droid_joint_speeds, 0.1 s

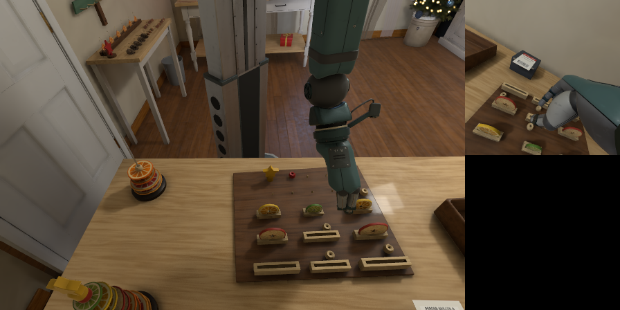R joints 33 86 87 -33 22, 534 -281 127, 19 14 -97, 63 -78 1, 12, tips 15 27 125, 15 66 125, 6 43 74. Torso joints 981. Base. Camera 597 -621 564, -55 43 -71, 67 74 -7

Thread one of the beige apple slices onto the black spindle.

[-0.30, 0.32, -0.76, 0.51, -0.14, 0.87, 0.000, 0.000, 0.000, 0.000, 0.000, 0.000, 0.000, 0.000, 0.000, 0.000, 0.000, 0.000, 0.00]
